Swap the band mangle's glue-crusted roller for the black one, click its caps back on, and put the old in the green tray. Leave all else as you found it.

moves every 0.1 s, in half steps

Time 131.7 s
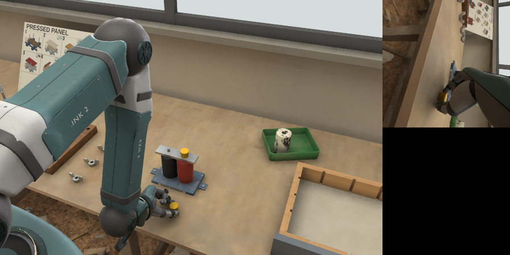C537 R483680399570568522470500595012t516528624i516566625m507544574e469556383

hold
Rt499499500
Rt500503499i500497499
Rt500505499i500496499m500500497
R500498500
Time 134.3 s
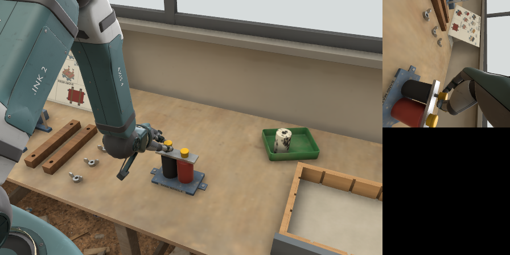C537 R479650430567568531458500591008t515531624i515563625m507545562e454525375

R500512500t501510497
R501510498
R500506500
Ri502490497
Rt501510497i502489497
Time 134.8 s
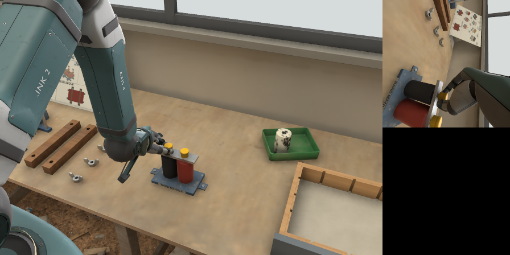C537 R479653430567568531458500591008t515532624i515563625m507545562e455527376

Rt501511497
Rt500508498i501492498
R501502498t500503499i500497499
R500504500t500499500i500501500
Rt500497500i500503500
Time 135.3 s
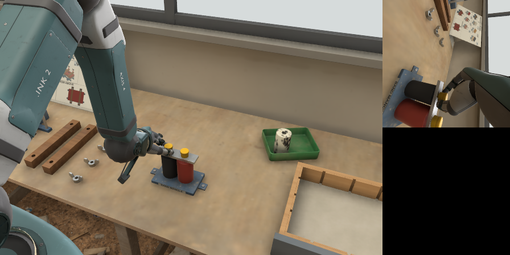C537 R479653430567568531458500591010t515530624i515564625m507545562e455527377

Rt500495500i500505500
Rt500492500i500507500m500499505
Rt500494500i500505500m500499506
Rm499500506
R501484498m499500506
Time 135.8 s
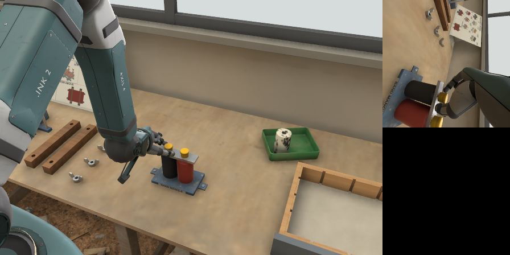C537 R479653430567568531458500591020t515523624i515571625m506544569e455527377

R501462498m500500505
R502458486500502500500m500500502
R506472473500504500500m500500502
R508492469
R507504477500504500500
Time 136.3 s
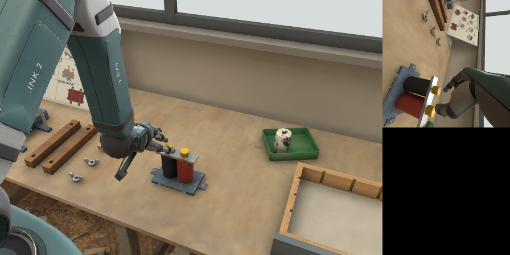C537 R480646425567568530460500592020t515522624i516571625m506544573e454520372

R504510487m500500501
R502512494
R503516499
R503518499
R501518496
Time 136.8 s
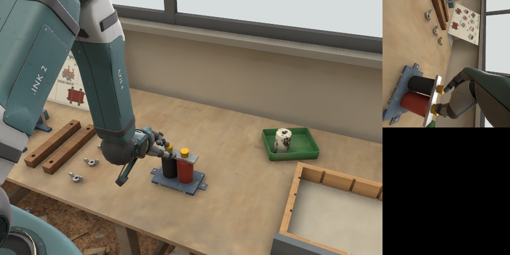C537 R481649424568567530461499592020t515522624i514572625m506544574e456523373

R501524496
R503524497
hold
hold
R502504501i502499501
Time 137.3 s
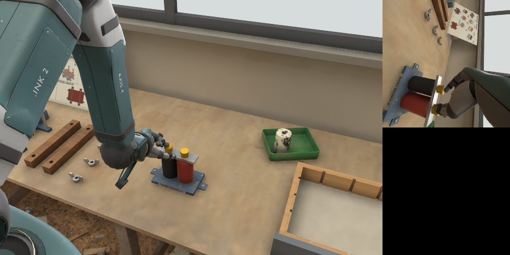C537 R481649424568566531461497592021t515522624i514572625m506544574e456525374

R501488504491498501500
R498482518494496500500
R495484530
R494496532500496500500
R494510525i499500499
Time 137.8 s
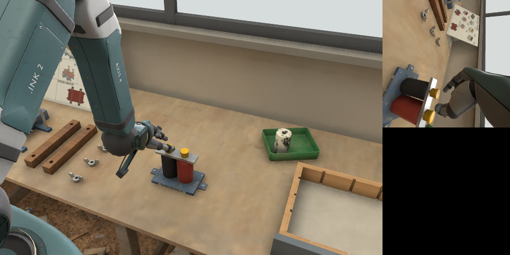C537 R480647429567568531458499591020t515522624i516571626m506544574e454522373

R496526513498498499500
R497534503i499500500
R498524499500500500500
R500508500
hold
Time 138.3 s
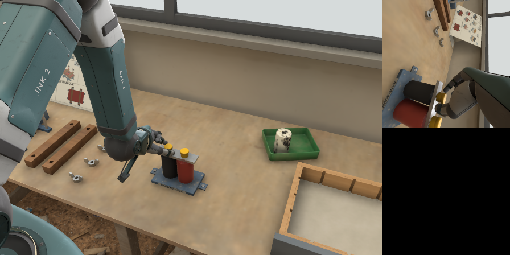C537 R479653431567568531458500591020t515522624i515571626m506544574e455527376

hold
R500502500t500505500i500493500
R500504500t500511500i501487500
Rt500511500
Rt500503500
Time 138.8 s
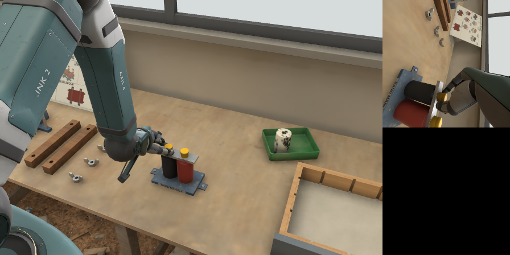C537 R479653430567568531458500591010t515528625i516563627m506544574e455527377

Ri500496498
Rt501506498i501492497m500500498
R500498500t501510497i501489496m500500497
R500496500t501511497m500500497
Rt501512497i502488497m500500497
Ri502487496m500500497
Rt500512497m500500497
Rm500500497
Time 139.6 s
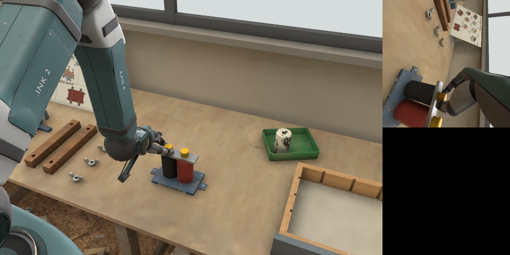C537 R479653431566568531458500591010t516528624i516561626m506544568e455527376

Rt500509497i501491497
R501498498t500503499i500497499m500500501
R501500498t500499500i500501500
Rt500497500i500503500
Rt500495500i500505500
Rt500492500i500510500m500500502
Rt500497500m500499503
